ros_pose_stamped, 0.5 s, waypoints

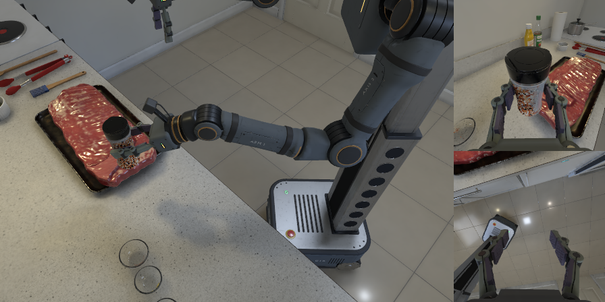R 659 -167 219, 4 4 -100, 49 -87 -1, 80. L 698 287 199, 94 -1 -34, -1 -100 -1, 50. Camera 430 802 817, 2 -63 -78, -100 -2 0
right_pose: {position: {x: 0.6589, y: -0.1675, z: 0.2191}, orientation: {x: -0.967, y: -0.255, z: -0.023, w: 0.013}}
right_gripper: {position: 0.0800}
left_pose: {position: {x: 0.6978, y: 0.2870, z: 0.1992}, orientation: {x: 0.820, y: -0.006, z: 0.572, w: 0.000}}
left_gripper: {position: 0.0499}

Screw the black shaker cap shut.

right_pose: {position: {x: 0.6712, y: -0.1292, z: 0.2105}, orientation: {x: -0.895, y: -0.444, z: -0.051, w: 0.018}}
left_pose: {position: {x: 0.7478, y: 0.1764, z: 0.2033}, orientation: {x: 0.804, y: -0.163, z: 0.560, w: 0.113}}
left_gripper: {position: 0.0401}
